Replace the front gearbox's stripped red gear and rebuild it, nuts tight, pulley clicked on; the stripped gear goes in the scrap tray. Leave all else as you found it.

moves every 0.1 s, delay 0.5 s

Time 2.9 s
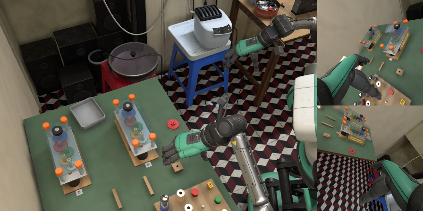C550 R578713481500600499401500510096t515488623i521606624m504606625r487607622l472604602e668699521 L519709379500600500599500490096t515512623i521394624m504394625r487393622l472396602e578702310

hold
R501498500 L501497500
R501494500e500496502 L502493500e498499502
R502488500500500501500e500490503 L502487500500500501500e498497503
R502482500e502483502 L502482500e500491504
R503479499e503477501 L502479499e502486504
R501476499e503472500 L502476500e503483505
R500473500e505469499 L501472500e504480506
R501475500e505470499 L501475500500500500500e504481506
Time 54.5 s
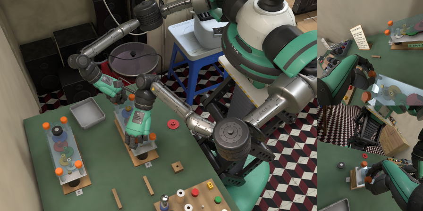C550 R457730454500600500598500479015t515532624i524562625m506562625r490543556l478541551e489677514 L478729407500600499540500592015t515468624i524438625m506438625r490457556l478458550e549674371

R498498509500510500500 L498491499500520500500t502484495i498507498
R498501511500510500500 L496493498500520500500t502485495
R498502512500510500500e503499519 L495496497501520500500
R497503513500511500500 L495500497501520500500
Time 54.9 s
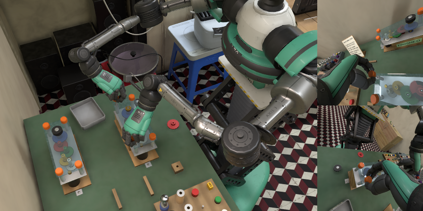C550 R457727455500600500593500464015t515532624i524562625m506562625r490543556l478541551e490677520 L478725407500600500565500576015t516468624i524438625m506438625r490456556l478458550e553669364

R497505515500511500500 L494503497500520500500t501484495
R497506515499511500500 L494506497500520500500
R497506515499510500500 L493507496501520501500e509497493
R497508515500510500500 L492510496501519501500
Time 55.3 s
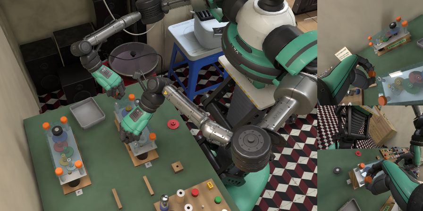C550 R457727460500600500587500451015t515532624i524562625m506562625r490543556l478541551e491677527 L476722406501600500584500555015t516468624i524437625m506438625r490456556l478458550e558667359

R497508514500510500500 L491511496500519500500
R497509514500511500500 L491513495500520500500
R497510514500511500500 L491513494500520500500
R498511513500510500500 L491514495501520500500
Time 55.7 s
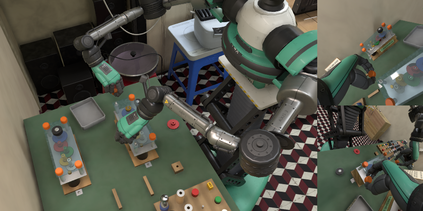C550 R455730466499600500578500438015t515532624i524562625m506562625r490543556l478541551e493678535 L474724405500600500596500528015t516468624i524437625m506438625r490456556l478458550e562666356

R498512512500510500500 L491514496501520501500
R498512511500511500500 L491515496500520501500
R498513510499511500500 L493516496500520500500
R498514509499510500500 L494516497500520500500
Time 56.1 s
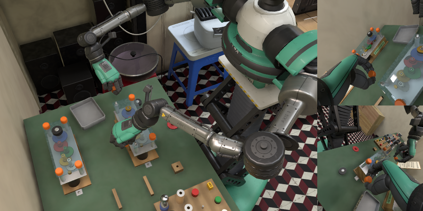C550 R454734472499600500568501427015t515532624i524562625m506562625r490543556l478541551e496679542 L470729403501600499600499500015t516468624i524437625m506438625r490456556l478458550e563666355

R498515508500510500500 L496517498500520501500
R499515507500511500500 L497517499500520501500
R499515506500511500500 L497517498500520500500
R499516505500510500500 L497517499500521500500
